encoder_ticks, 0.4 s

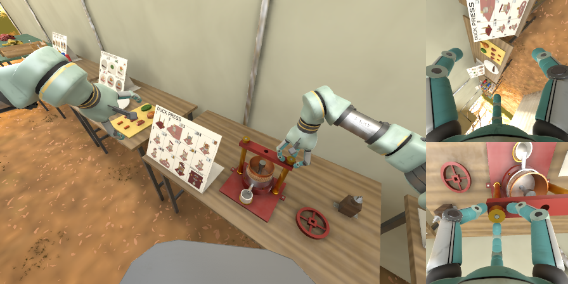R joints 77 40 -73 91 -142 121 161, 541 -243 255, 0 0 -100, 90 43 0, 42, tips 0 -29 147, 25 14 147, -25 15 147. L joints 107 66 -89 130 -150 109 -136, 509 343 442, 64 18 -74, -71 -22 -67, 130, tips 0 74 147, 63 -36 147, -63 -36 147. Torso joints 497. Base. Head 6 44. Camera 108 9 736, 72 7 -70, 10 -100 0
2919,2505,1213,3080,436,3425,3885,42,0,-29,147,25,14,147,-25,15,147,3266,2796,1031,3524,336,3284,502,130,0,74,147,63,-36,147,-63,-36,147,497,0,0,2048,2112,2546

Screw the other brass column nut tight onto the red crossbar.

2976,2514,1119,3081,524,3343,3409,42,0,-29,147,25,14,147,-25,15,147,3266,2796,1031,3524,336,3284,502,131,0,74,147,63,-36,147,-63,-37,147,497,0,0,2048,2112,2546
